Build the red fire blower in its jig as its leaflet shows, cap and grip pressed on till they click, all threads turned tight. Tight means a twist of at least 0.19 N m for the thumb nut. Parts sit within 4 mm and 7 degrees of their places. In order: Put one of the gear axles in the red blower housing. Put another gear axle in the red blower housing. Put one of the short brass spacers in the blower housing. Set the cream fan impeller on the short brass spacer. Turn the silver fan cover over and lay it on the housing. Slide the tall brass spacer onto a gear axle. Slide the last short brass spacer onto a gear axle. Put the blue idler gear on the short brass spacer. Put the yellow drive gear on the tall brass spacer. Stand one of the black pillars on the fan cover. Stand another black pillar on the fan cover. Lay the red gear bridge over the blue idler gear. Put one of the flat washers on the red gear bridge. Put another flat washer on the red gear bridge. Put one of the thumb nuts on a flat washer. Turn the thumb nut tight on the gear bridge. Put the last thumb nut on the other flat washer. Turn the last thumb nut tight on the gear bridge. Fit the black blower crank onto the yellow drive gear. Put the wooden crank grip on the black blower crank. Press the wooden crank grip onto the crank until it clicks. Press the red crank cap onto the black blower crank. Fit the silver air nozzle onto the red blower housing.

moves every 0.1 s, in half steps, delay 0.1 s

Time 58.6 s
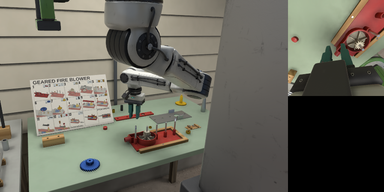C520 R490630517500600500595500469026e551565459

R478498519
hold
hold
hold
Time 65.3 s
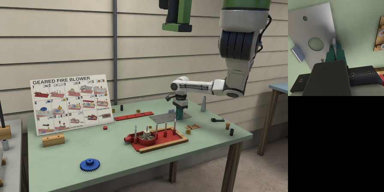C520 R563656573500600500546500411007e613580506

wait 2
R500484500500498500500
R500470500500492500500
R502456501502480501500
R500452500502468501500
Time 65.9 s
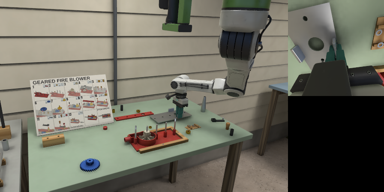C520 R563652573500600500552500415007e615578506

R500450500502462501500e523470513
R498454499500462500500e522468514
R497454498500462500500e519470512
R495454494499460502500e518474509
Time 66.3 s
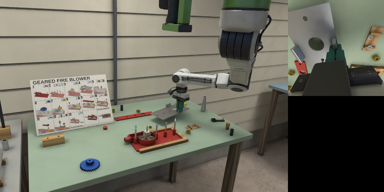C520 R563642572501600500574500433007e619572509

R492454491500460503500e517474508
R490458490502462501500e517474508
R487460485500462500500
R485462481500462500500
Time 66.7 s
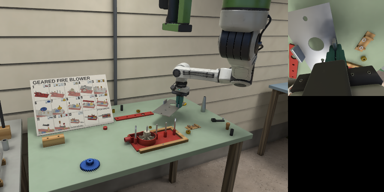C520 R560633570501600500592500460007e622567511

R480464477499462502500
R477470475499462502500
R475474473500462500500e505482506
R473478472502460501500e504482508
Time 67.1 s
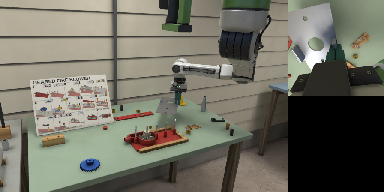C520 R556627565501600501599499484007e624563512

R471482468499460502500e502486507
R471486468499462502500e497490508
R471490468499462502500e498490506
R470494467499462502500e495492506
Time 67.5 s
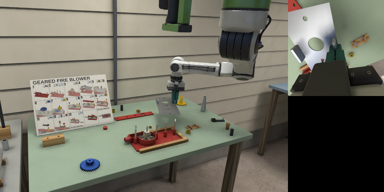C520 R550625558500600501599500513007e623560514

R470496467499462502500e494492508
R470494467499462502500
R470496467499460502500
R470496467499460502500
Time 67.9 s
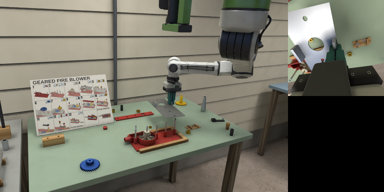C520 R544624551500600501591500541007e622559515

R470496467499462502500
R471496465499462502500
R471496465500462500500e486488512
R470496467500462500500e485486513
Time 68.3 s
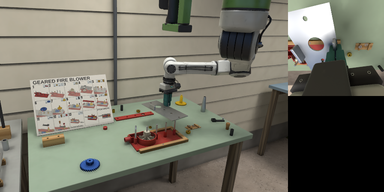C520 R538624544500600501576500565007e619558517

R471494468499462502500e482488514
R470496467497460500500e483490512
R470496467497460500500e480490513
R470496467499462502500
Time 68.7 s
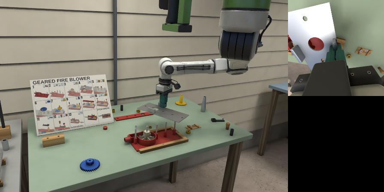C520 R531624538499600500554500584007e615555520

R473496467500462500500
R473496467500462500500
R470496467498462499500
R470496467497462500500
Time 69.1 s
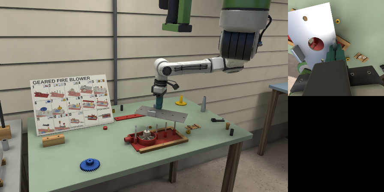C520 R525623531500600501529500596007e611554522

R470496467497460500500
R471496465500460500500e472486514
R471496465500462500500e469484514
R470494467498462499500
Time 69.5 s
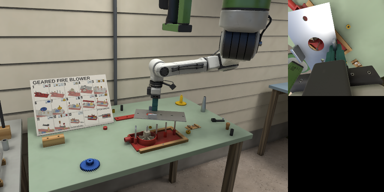C520 R519623524499600500500500600007e605552525

R471496468498460499500
R470498467500460500500
R471500465500462500500
R473504469498464499500
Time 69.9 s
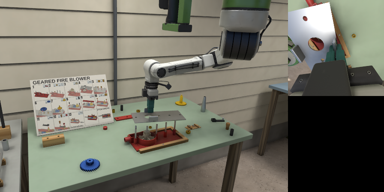C520 R513623517499600501471499596007e597551527

R481508478498470499500
R490512487498478499500
R496508495500488500500
hold
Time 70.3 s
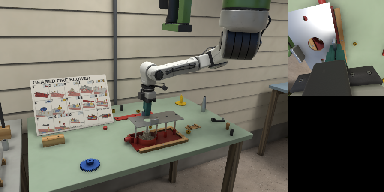C520 R510626514499600500455499589007e594551527

hold
R501498498498500499500
R500502500
R500506500
R500508500
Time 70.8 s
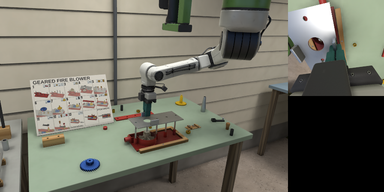C520 R510627514500600500455500589007e594552527

R500508500
R500506500
R501506498
R501508498
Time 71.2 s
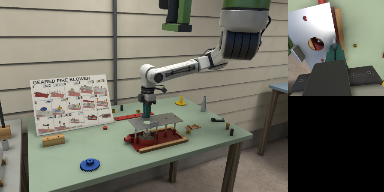C520 R510629514499600500455500589007e593553527

R500510500
R502510501
R501510498
R501508498e497500500
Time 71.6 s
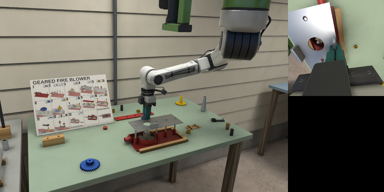C520 R510631514499600500455500589007e593554526

R500508500e499498502
R500508500e497500500
R500510500e498504499
R501510498e498506499
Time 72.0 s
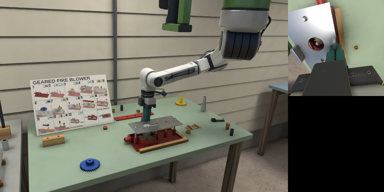C520 R510634514499600500455500589007e593555526

R501508498e498504499
R501504498e500502500
Re500498500
hold
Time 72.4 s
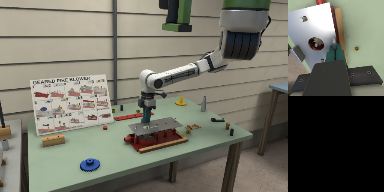C520 R510635514499600500455500589007e593556526

hold
R500500500
R500512500
R500526500
